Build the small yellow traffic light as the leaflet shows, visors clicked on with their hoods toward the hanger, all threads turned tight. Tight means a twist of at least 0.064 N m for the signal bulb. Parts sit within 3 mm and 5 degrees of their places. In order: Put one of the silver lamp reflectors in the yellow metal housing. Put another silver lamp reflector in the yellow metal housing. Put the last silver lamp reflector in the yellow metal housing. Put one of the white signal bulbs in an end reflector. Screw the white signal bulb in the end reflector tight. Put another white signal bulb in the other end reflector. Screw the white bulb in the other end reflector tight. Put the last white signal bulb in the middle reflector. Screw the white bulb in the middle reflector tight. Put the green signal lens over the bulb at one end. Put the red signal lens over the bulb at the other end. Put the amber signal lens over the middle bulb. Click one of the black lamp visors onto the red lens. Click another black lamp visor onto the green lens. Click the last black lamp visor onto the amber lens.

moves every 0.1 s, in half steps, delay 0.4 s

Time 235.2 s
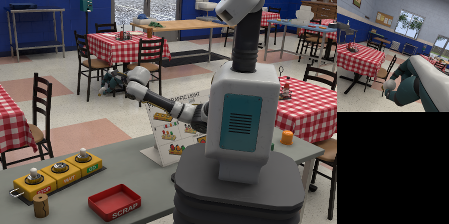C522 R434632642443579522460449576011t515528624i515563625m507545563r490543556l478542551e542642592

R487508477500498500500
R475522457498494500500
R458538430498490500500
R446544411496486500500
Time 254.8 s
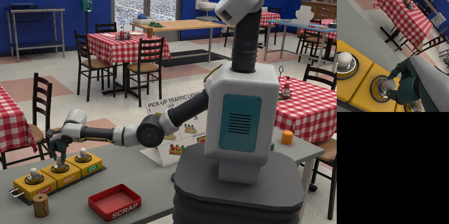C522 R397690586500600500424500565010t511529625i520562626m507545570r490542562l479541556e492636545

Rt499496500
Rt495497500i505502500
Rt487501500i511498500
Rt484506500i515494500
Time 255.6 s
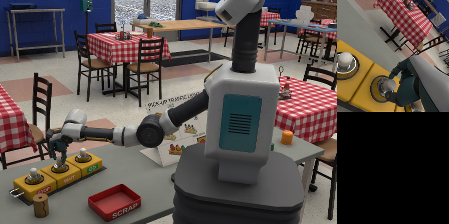C522 R396690585500600500424500565016t508525625i523567626m507545570r490542562l479541556e492636545

Rt512508500i495491498
Rt511507499i495492497
Rt512507499i495492497
Rt512508498i494492496
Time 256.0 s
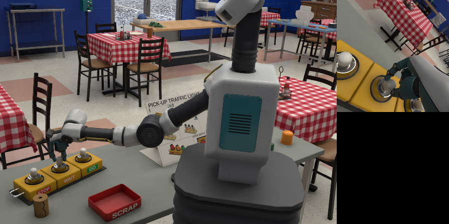C522 R397690586500600500424500565001t501535625i529557625m507545570r490542562l479541556e492636545

Rt512509497i494492496
Rt512511497i493491496
Rt512512496i494490496
Rt511513496i495489496
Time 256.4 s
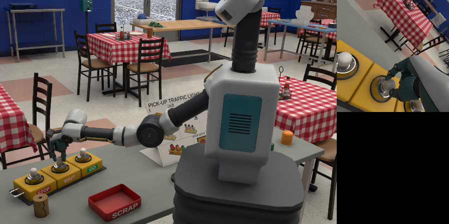C522 R397690586500600500424500565005t505532625i526559626m507545570r490542562l479541556e492636545

hold
Rt503500500i497501500
Rt502497499i498504500
Rt501496500i499505500
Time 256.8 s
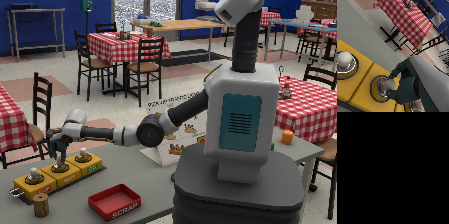C522 R397690586500600500424500565010t513529625i518563626m507545570r490542562l479541556e492636545

Rt498497500i503503500
Rt490499500i509500500
Rt485504500i514496500
Rt485508500i514493500
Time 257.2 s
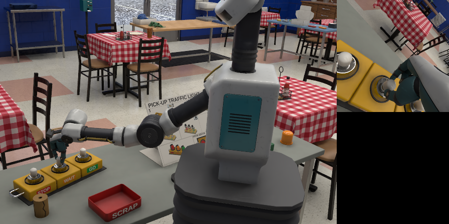C522 R396690586500600500424500565014t516527625i515566626m507545570r490542562l479541556e492636545

Rt492509500i507492500
Rt501511499i499490498
Rt509513499i494487497
Rt510512498i493488496
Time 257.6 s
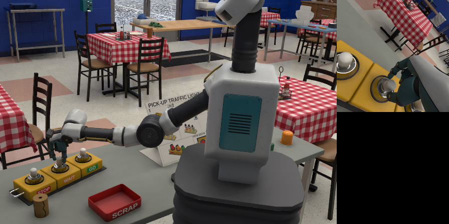C522 R396690586500600500424500565014t505526625i526566626m507545570r490542562l479541556e492636545

Rt511506499i495492497
Rt511506499i495493497
R502496498t512507499i495493497
Rt512508498i494492496
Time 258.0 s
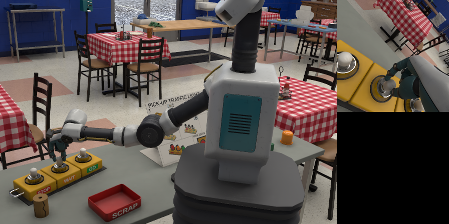C522 R397690586500600500424500565000t502536625i529556625m507545570r490542562l479541556e492636545

Rt512509497i493492496
Rt512511496i494491496
Rt511512496i494489496
hold
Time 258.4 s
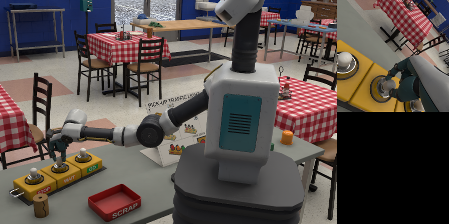C522 R396690586500600500424500565005t505532625i526559626m507545570r490542562l479541556e492636545

Rt508514496
Rt503498499i499503500
Rt501496499i499505500
Rt498496500i500505500
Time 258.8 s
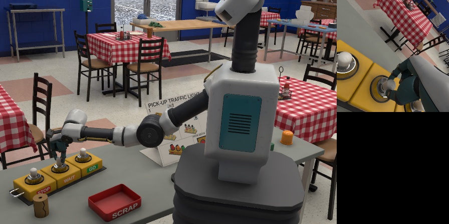C522 R396690586500600500424500565010t513529625i517563626m507545570r490542562l479541556e492636545

R502496498t492498500i506502500
Rt486502500i512498500
Rt484507500i515493500
Rt489508500i511492500
